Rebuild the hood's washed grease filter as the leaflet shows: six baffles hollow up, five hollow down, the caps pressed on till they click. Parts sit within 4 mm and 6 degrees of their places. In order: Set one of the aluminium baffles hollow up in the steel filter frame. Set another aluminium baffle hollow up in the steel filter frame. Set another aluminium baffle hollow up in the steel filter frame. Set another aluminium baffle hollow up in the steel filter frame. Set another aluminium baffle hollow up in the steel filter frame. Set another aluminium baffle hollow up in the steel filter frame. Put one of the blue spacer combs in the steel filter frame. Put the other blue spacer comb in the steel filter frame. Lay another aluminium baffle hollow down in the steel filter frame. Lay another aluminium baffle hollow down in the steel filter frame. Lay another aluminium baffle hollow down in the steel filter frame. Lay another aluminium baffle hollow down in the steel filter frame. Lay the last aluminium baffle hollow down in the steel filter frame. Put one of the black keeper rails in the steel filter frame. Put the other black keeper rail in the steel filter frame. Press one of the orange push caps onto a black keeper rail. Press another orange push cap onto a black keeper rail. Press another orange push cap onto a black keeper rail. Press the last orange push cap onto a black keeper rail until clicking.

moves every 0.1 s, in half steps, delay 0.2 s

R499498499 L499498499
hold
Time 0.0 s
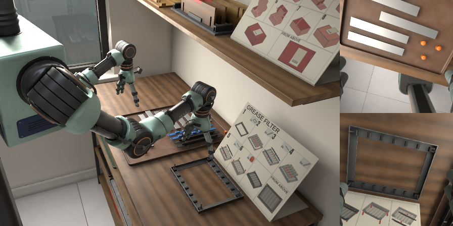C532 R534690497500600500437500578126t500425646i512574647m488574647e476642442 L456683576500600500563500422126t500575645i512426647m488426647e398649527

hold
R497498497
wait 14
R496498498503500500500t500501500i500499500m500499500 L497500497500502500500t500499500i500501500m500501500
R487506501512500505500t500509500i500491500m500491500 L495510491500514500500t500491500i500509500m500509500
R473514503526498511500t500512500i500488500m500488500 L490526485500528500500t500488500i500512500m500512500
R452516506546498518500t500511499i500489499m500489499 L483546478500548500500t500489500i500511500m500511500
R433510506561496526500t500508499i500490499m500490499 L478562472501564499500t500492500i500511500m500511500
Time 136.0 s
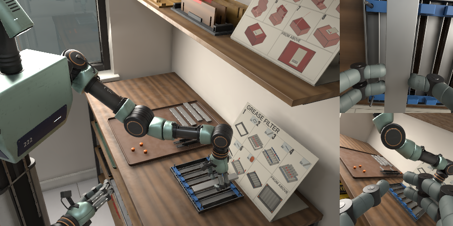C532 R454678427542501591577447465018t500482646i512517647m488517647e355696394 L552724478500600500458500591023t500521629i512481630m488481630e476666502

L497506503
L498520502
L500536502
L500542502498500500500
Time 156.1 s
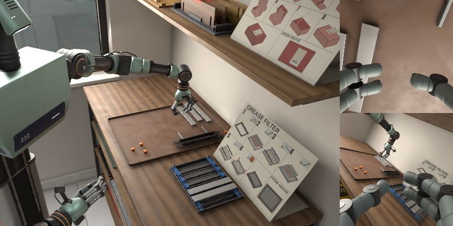C532 R447678432546501589576447462018t500482646i512517647m488517647e348696402 L522723609499600500420500441033t500525629i512476631m488476630e447646591

B450544466
B451544466
B452544466
B456540468
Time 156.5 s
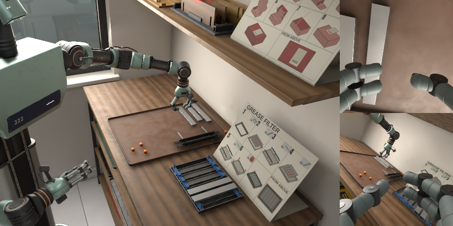C532 R432678451554501584572446455018t500482646i512517647m488517647e331696428 L523723619499600500414499448033t500525629i512476631m488476630e446647607

B460536472
B466530477
B474523482
B483514488
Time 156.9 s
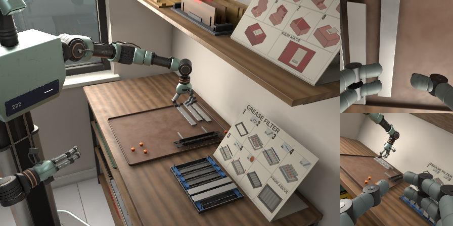C532 R419678469561502579567446449018t500482646i512517647m488517647e317696455 L525724628499600500410499456033t500525629i512476631m488476630e448647622

B492507494
hold
hold
hold
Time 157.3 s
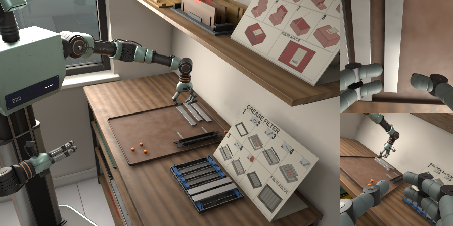C532 R415678474564501577566446447018t500482646i512517647m488517647e311696467 L526723630500600500409500459033t500525629i512476631m488476630e449646629

hold
hold
hold
hold
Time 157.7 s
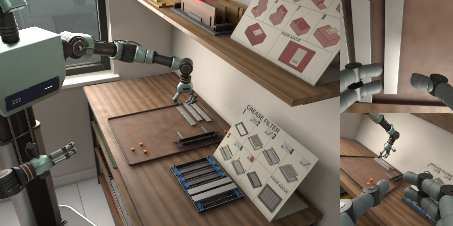C532 R416678473563501577566447447018t500482646i512517647m488517647e312696467 L526723629499600500409499459033t500525629i512476631m488476630e449647629

hold
L504496489
L508498485
L511498481
